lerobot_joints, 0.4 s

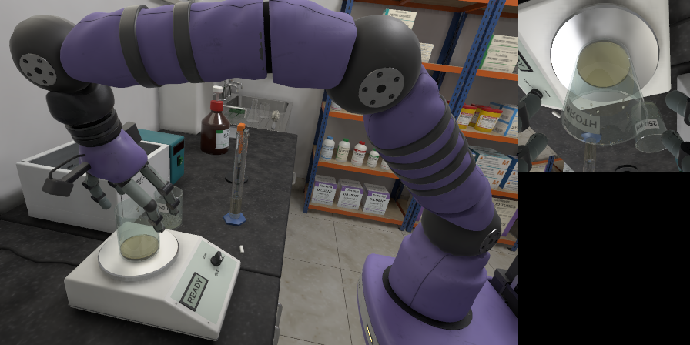R joints -33 45 -30 61 1 88 24, 613 101 180, -9 -36 -93, 97 -26 0, 100, tips 18 -58 147, 18 58 147, -18 58 147, -18 -58 147. Torso joints 556. Camera 376 477 448, 10 -91 -41, -98 -16 11
{"j1.pos": -32.9, "j2.pos": 45.0, "j3.pos": -30.1, "j4.pos": 60.5, "j5.pos": 0.9, "j6.pos": 87.8, "j7.pos": 24.0, "grip.pos": 79, "thumb_x.pos": 18.5, "thumb_y.pos": -57.9, "thumb_z.pos": 146.7, "index_x.pos": 18.4, "index_y.pos": 58.0, "index_z.pos": 146.8, "middle_x.pos": -18.4, "middle_y.pos": 57.9, "middle_z.pos": 146.9, "ring_x.pos": -18.4, "ring_y.pos": -57.8, "ring_z.pos": 146.8, "t1.pos": 556.1}

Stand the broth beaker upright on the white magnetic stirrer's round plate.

{"j1.pos": -33.0, "j2.pos": 39.9, "j3.pos": -30.6, "j4.pos": 55.3, "j5.pos": -1.1, "j6.pos": 97.6, "j7.pos": 22.3, "grip.pos": 80, "thumb_x.pos": 18.3, "thumb_y.pos": -57.5, "thumb_z.pos": 146.6, "index_x.pos": 18.4, "index_y.pos": 57.8, "index_z.pos": 146.7, "middle_x.pos": -18.4, "middle_y.pos": 58.2, "middle_z.pos": 146.8, "ring_x.pos": -18.4, "ring_y.pos": -57.3, "ring_z.pos": 146.6, "t1.pos": 556.1}
